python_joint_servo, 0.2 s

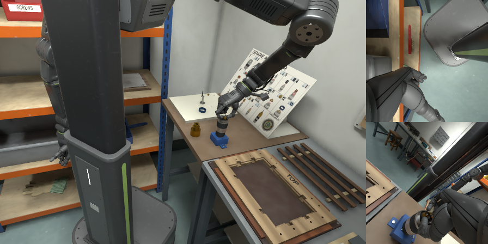R joints 50 73 -104 101 111 -59 -130, 224 -319 915, -4 7 -100, -76 65 8, 8, tips 14 24 90, 15 54 91, 5 36 59, -8 35 50, -18 33 47. L joints -25 9 -8 32 10 -25 11, -111 273 625, -81 -5 -58, -56 -18 81, 81, tips 13 10 103, 18 -89 104, 3 -90 105, -11 -90 102, -24 -88 86. Torso joints 926. Base. Camera -521 -512 1375, 75 37 -55, 49 -87 9
right.servo_j([0.881, 1.272, -1.818, 1.769, 1.933, -1.035, -2.264])
right.gripper.move(0.008)
right.move_thumb(0.014, 0.024, 0.090)
right.move_index(0.015, 0.054, 0.091)
right.move_middle(0.005, 0.036, 0.059)
right.move_ring(-0.008, 0.035, 0.050)
right.move_little(-0.018, 0.033, 0.047)
left.servo_j([-0.434, 0.156, -0.140, 0.559, 0.168, -0.435, 0.184])
left.gripper.move(0.081)
left.move_thumb(0.013, 0.010, 0.103)
left.move_index(0.018, -0.089, 0.104)
left.move_middle(0.003, -0.090, 0.105)
left.move_ring(-0.011, -0.090, 0.102)
left.move_little(-0.024, -0.088, 0.086)
torso.move(0.926)
base.move(0.000, 0.000, 0.000)

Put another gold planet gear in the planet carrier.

right.servo_j([0.900, 1.303, -1.808, 1.814, 1.924, -1.056, -2.238])
right.gripper.move(0.009)
right.move_index(0.014, 0.054, 0.091)
right.move_middle(0.005, 0.036, 0.061)
right.move_ring(-0.008, 0.033, 0.053)
right.move_little(-0.018, 0.033, 0.049)
